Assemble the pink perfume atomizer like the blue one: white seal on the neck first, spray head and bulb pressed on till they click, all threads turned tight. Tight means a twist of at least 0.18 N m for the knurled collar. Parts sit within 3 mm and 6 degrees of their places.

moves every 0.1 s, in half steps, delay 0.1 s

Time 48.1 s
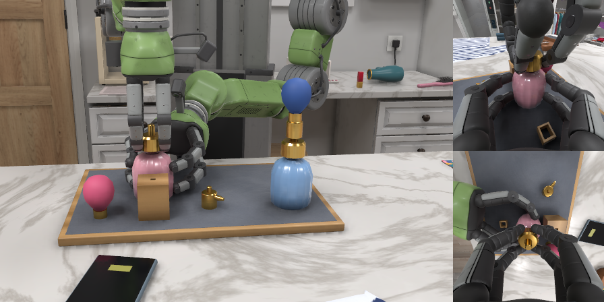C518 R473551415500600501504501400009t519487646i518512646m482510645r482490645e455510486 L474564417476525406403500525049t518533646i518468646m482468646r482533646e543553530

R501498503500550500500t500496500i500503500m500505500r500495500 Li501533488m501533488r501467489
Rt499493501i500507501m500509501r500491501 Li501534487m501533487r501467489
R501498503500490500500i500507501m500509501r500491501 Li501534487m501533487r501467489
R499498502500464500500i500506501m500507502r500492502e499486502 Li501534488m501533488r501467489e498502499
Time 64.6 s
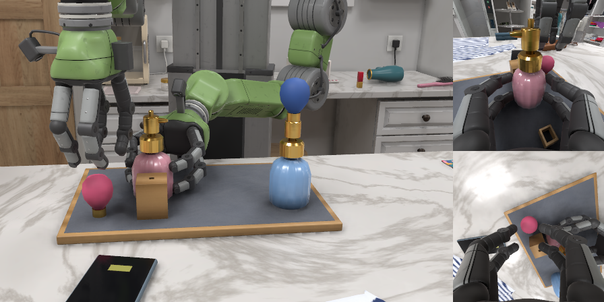C518 R458550398501600502524498597035t518474647i518525647m482525647r482474647e449500473 L474564417475526407403500526049t518533646i518468646m482468646r482533646e543554531

hold
Lt501478494i499534487m499533488r499467490
hold
R499500504
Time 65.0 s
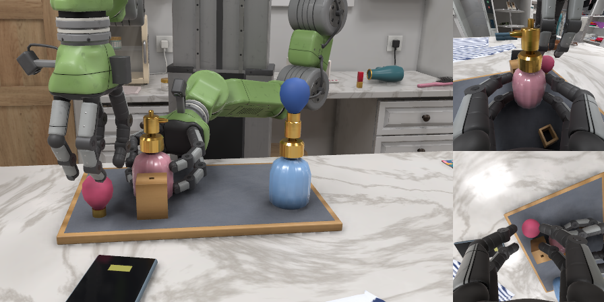C518 R458553397501600501524499597035t518474647i518525647m482525647r482474647e449502473 L474564417475526407403500526049t518533646i518468646m482468646r482533646e543554531

R497506508
R498512511497502501500
R498518511
R498522511499500502500t500503500i500497500m500497500r500503500
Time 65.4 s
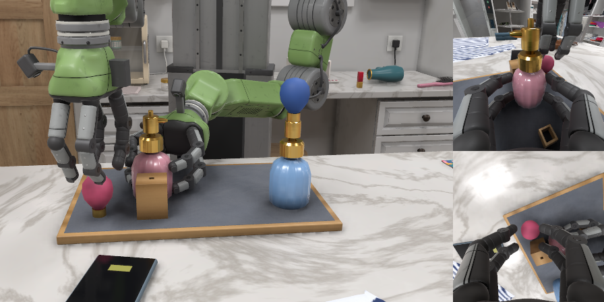C518 R457555398501600500525500597035t518474647i518525647m482525647r482474647e448504474 L473564417475526407403500526049t519533646i518468646m482469646r482533646e543554531

R500520507t500505500i500495500m500495500r500505500
R502516504t500505500i500495500m500495500
R501510503t500505500i500495500m500495500r500505500
Rt500505500i500495500m500495500r500505500
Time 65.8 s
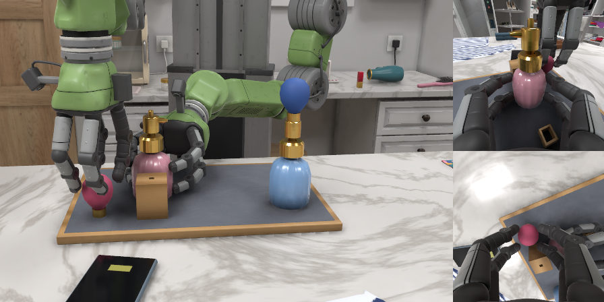C518 R457559399500600500525500597027t518479647i518522647m482522647r482478646e448507476 L473564417475526407403500526049t519533646i518468646m482469646r482533646e543554531

Rt500505500i500495500m500495500r500505500
Rt500505500i500495500m500495500r500505500
Rt500501500i500499500m500499500r500501500
Rt500507497i500489496m500489496r500510496
